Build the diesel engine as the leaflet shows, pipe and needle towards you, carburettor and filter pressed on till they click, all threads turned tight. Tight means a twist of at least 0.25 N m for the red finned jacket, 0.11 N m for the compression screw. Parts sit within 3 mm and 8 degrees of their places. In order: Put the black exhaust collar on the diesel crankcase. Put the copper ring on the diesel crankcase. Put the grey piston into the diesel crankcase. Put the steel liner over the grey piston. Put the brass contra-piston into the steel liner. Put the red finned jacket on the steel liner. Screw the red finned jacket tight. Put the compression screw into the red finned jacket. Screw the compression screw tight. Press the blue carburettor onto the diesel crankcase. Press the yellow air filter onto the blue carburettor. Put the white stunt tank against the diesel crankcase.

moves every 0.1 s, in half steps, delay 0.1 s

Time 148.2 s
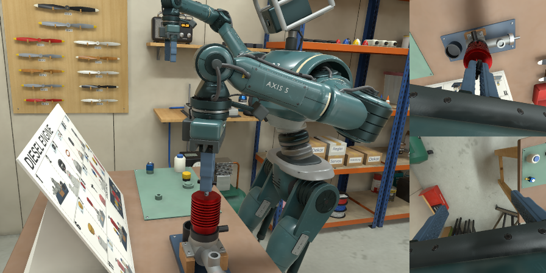C515 R468511571500600501530501405110e516467627 L505558383500600500476500403009e575525397

L500500502500558500500
L500500502500546500500
L500500502500542500500
L500500502502542500500
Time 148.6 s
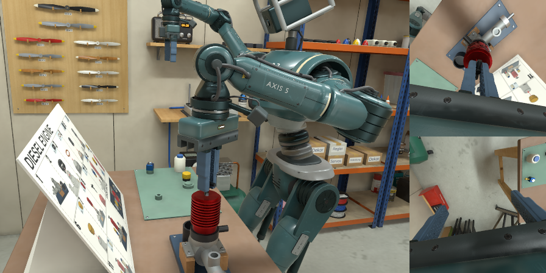C515 R468511571500600501530501405110e516467627 L505558383500600500434500425009e575525397

L500500502502542500500
L500500502500542500500e502490499
L500500502500542500500
L500500500500542500500
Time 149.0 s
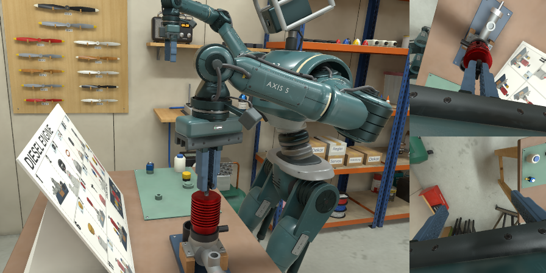C515 R468511571500600501530501405110e516467627 L504558383500600500414500449009e575525397

L500500500500542500500
L500500500500540500500
L500500500500532500500
L500500500500486500500
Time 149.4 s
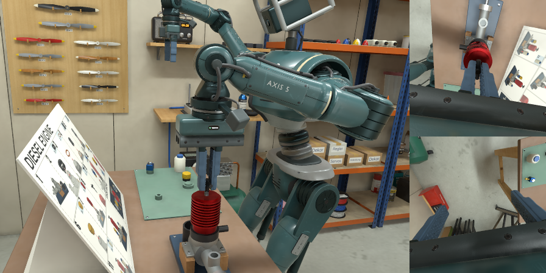C515 R468511571500600501530501405110e516467627 L505558383500600500403500477009e575524397

hold
hold
hold
hold
L500500500500520500500
